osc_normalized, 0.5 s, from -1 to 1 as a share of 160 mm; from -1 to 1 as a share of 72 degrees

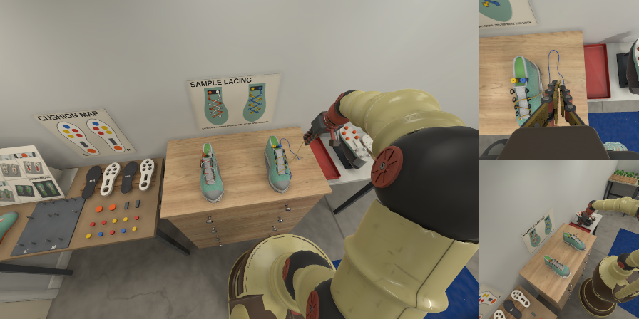R 522 -203 1133, 35 3 -94, 0 -100 -3, 2. Camera 44 186 1728, 57 -9 -82, -16 -99 0

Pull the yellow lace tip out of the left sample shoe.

[-0.400, 0.039, -0.616, -0.020, 0.001, -0.001, 1.00]
